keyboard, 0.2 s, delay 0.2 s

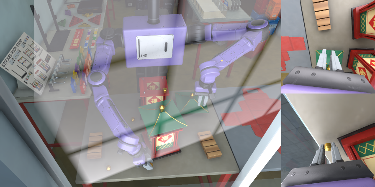R 7 928 480, 41 91 -2, 3 0 100, 24. L 283 789 740, 0 100 0, -99 0 14, 16. Base. Camera 971, -3 69 72, 100 4 0

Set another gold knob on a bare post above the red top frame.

R> a37 r23 w20 k1 q5 j1 x23
